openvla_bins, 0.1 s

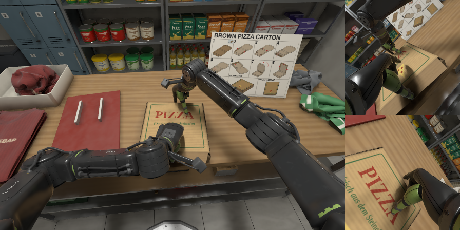R 36 -42 725, 9 80 59, -40 -52 76, 68, tips 15 -11 123, 16 101 125, 6 43 74, -10 40 66, -21 39 60. L 15 100 561, 8 46 88, -27 86 -43, 71, tips 15 12 123, 15 -106 124, 6 -43 75, -10 -40 66, -22 -39 59. Base. Head 0 49. Camera 576, 0 -66 -75

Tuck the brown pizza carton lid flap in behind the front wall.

128 129 126 124 130 128 185 128 127 128 128 128 128 128 128 128 128 128 128 128 128 128 128 130 131 130 128 128 188 128 128 128 128 128 128 128 128 128 128 128 128 128 128 128 128 128 128 128 128
